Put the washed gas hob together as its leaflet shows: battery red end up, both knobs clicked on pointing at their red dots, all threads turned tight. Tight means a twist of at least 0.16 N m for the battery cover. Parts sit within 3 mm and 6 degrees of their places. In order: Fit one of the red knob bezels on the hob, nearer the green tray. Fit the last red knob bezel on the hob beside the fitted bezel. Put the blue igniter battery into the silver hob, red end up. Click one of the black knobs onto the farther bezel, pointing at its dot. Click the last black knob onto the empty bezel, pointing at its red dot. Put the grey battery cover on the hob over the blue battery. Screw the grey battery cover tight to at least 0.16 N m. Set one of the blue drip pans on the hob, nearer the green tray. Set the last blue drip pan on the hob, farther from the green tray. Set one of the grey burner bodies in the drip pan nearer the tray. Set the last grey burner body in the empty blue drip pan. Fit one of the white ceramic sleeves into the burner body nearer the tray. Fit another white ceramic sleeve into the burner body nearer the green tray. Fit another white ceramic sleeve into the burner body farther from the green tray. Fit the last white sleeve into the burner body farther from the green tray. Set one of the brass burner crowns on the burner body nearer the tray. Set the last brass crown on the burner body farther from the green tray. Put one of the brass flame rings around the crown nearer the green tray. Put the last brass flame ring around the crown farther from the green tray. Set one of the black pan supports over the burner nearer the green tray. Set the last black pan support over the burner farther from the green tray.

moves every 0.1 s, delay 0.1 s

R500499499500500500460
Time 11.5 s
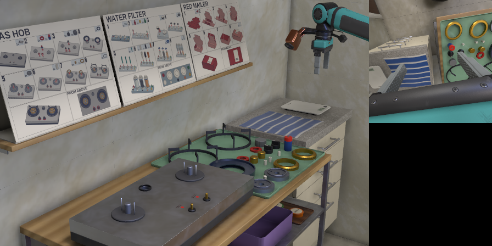C518 R640623795500600500449500414110

R497503498500500500460
R491509496500501500460
R481520494500502500478
R471531492500504500500
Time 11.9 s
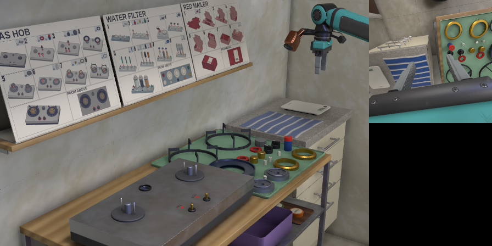C518 R639625795500600500449500414062

R461543490500506500500
R452552488500508500500
R446560487500510501500
R443564486500511501500
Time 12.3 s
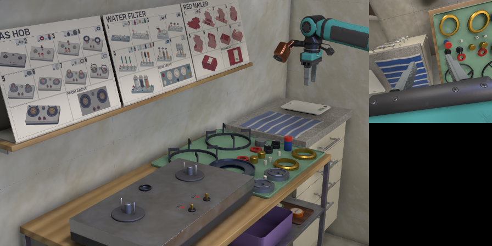C518 R627638792501600500443500418062

R441565485501512501500
R440565485501512501500
R440566485501512501500
R440567485500512501500
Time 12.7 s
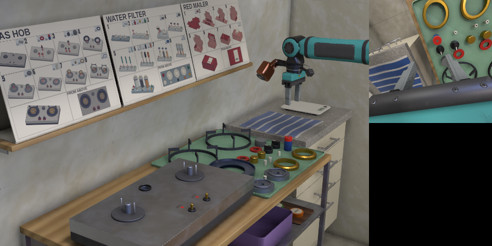C518 R609658788500600500433500425062

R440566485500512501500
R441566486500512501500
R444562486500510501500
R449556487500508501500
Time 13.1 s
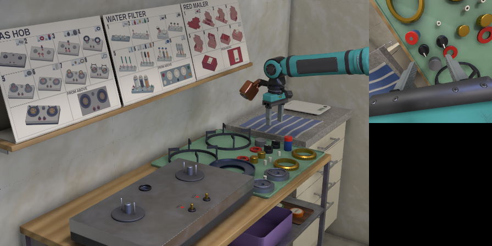C518 R591678784500600500424500434062

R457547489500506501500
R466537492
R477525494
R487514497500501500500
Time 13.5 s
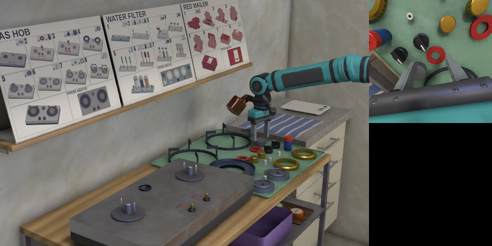C518 R577693781500600500420500439062

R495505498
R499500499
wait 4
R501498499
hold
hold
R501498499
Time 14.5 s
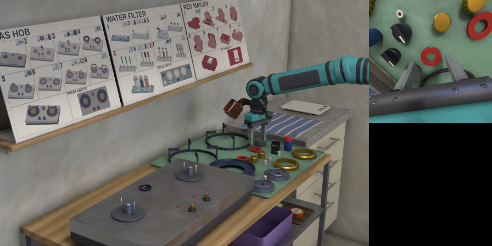C518 R575695781500600500420500440062

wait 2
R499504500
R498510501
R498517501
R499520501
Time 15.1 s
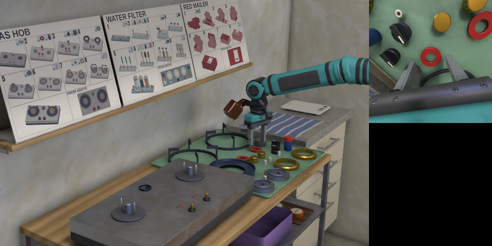C518 R575697781500600500420500440062

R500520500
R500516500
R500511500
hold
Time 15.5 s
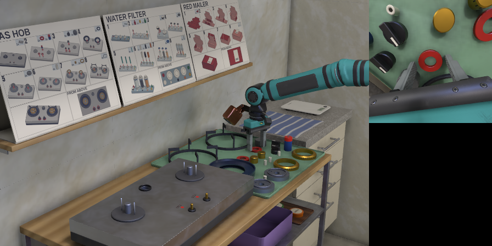C518 R575703781500600500420500440062

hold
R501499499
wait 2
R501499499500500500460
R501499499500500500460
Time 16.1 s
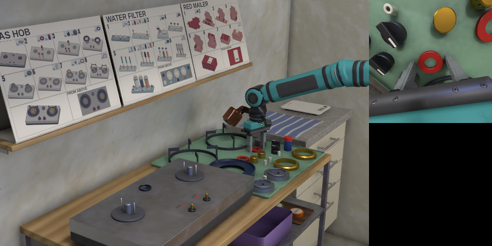C518 R575704781500600500420500440062

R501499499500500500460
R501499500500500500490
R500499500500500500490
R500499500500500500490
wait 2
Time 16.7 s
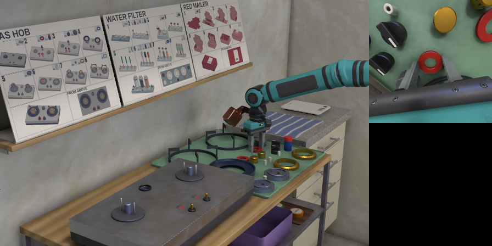C518 R575704781500600500420500440049

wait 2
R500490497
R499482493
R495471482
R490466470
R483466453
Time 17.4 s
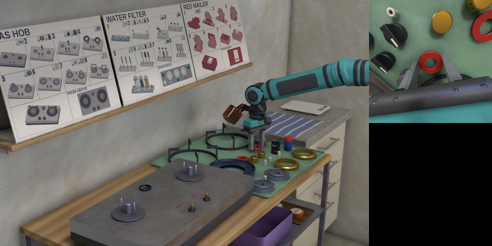C518 R574701780500600500420500440049

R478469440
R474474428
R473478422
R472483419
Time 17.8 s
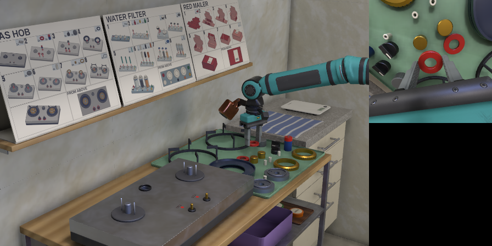C518 R568691764500600500420501440049

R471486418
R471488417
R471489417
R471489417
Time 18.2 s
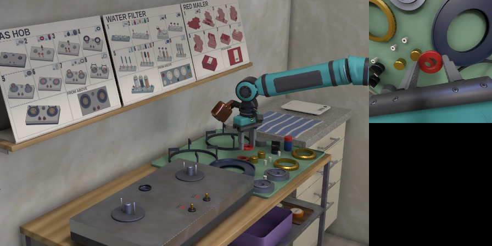C518 R559686739501600501420501440049

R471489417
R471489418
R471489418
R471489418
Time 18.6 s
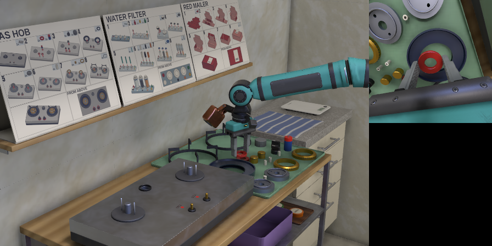C518 R550683714500600501420501440049

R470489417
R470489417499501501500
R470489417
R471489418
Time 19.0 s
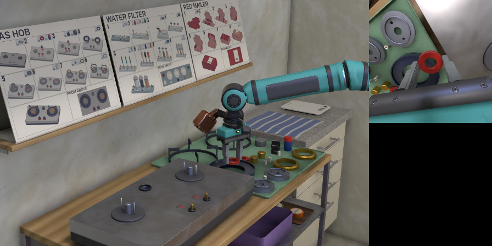C518 R541680689500600501420501440049

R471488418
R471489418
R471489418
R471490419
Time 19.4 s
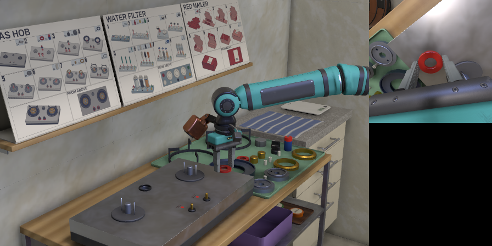C518 R532677664500600501420500440049

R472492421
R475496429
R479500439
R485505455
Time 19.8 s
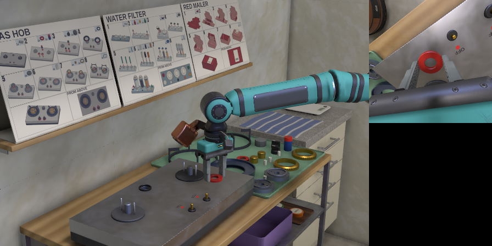C518 R523675640500600501420500440049

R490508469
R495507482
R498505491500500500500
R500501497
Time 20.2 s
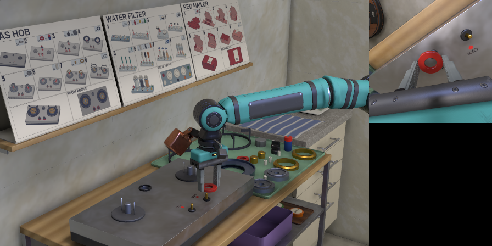C518 R518677628500600500420500441049

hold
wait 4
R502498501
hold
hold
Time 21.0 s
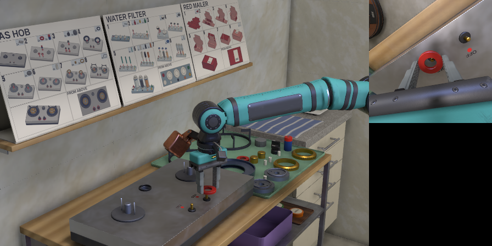C518 R518678627500600500420500441049

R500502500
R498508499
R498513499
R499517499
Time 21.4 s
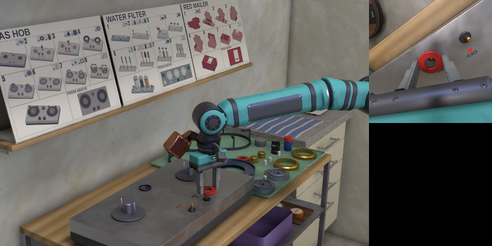C518 R517680627500600500420500441049

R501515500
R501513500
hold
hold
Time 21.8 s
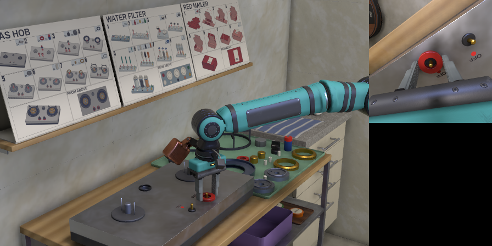C518 R517684627500600500420500441049

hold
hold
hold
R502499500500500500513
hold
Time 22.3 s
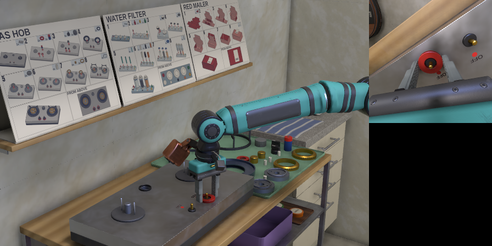C518 R517685627500600500420500441049

hold
hold
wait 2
R501489501
R501480503
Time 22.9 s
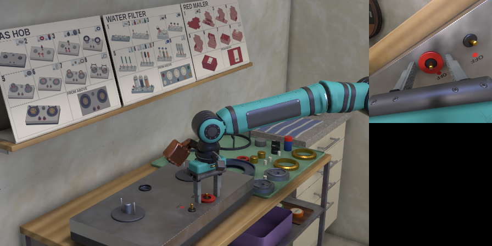C518 R517685627500600500420500441062

R504472509
R507471518
R512475534
R517482549
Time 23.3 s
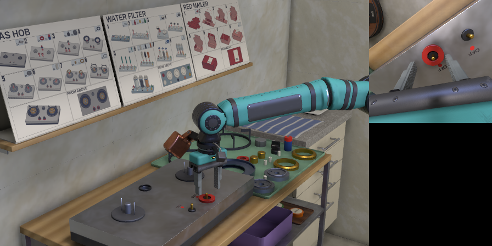C518 R518678630500600500420500441062

R522492566
R525499576
R528505583
R529508585
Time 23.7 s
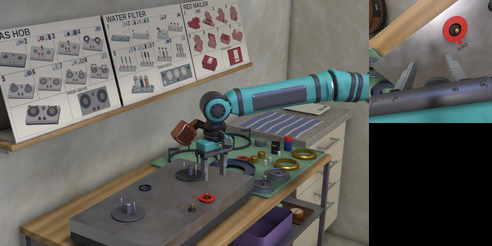C518 R524676649500600500420500441062

R529509586
R529509586
R529510587
R529510587
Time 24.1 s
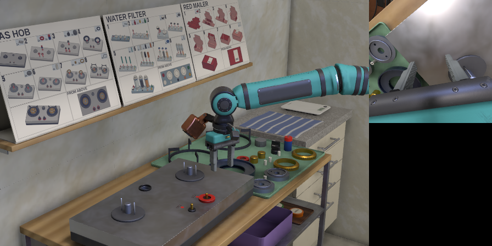C518 R533679675500600500420500441062

R529510587
R529509587
R529510587
R529510587
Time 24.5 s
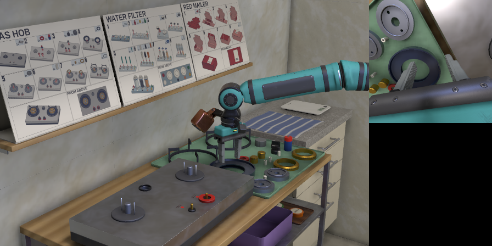C518 R541682701500600500420500441062

R529510587
R529510586
R529513586
R528516583
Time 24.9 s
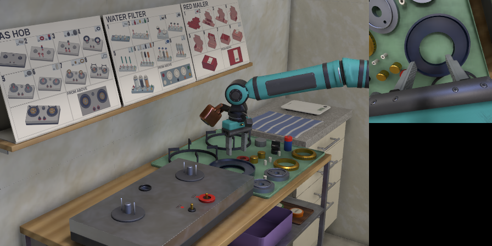C518 R549686728500600500420500441062

R525521575
R521526563
R515529544
R510529528
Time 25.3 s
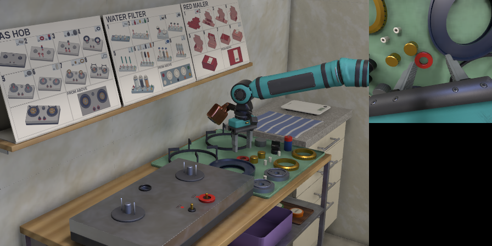C518 R557692750500600499420500441062

R505521514
hold
hold
hold
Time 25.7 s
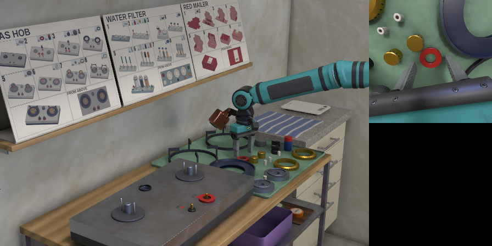C518 R558699755500600500420500440062

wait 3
R500499499
hold
hold
R500505499
R501510499
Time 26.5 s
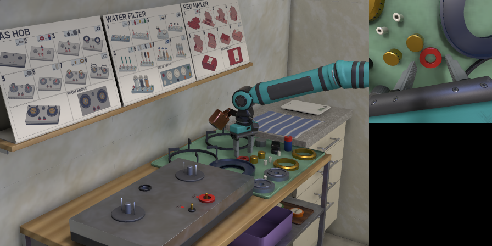C518 R558699755500600500420500441062

R501514499
R501514500
hold
R501505500
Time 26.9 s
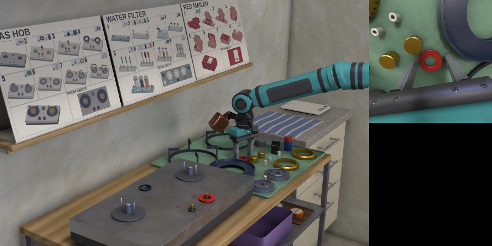C518 R558703755500600500420500441062

hold
hold
hold
R501499500500500500460
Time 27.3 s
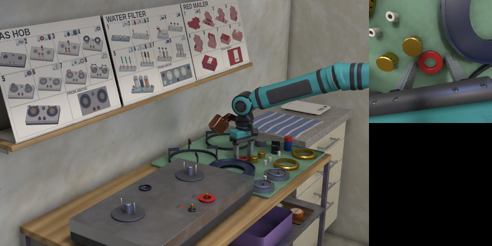C518 R558705755500600500420500441062

R501499500500500500460
R501499500500500500460
R500498499500500501490
R500498499500500501490
R501498499500500500490
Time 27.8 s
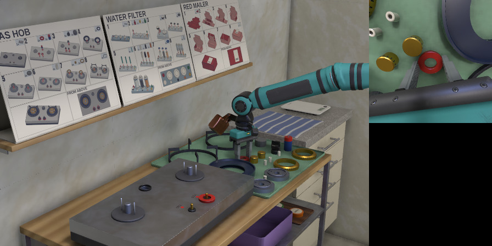C518 R558705755500600500420500441048

R501499500500500500500
hold
hold
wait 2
R500489498
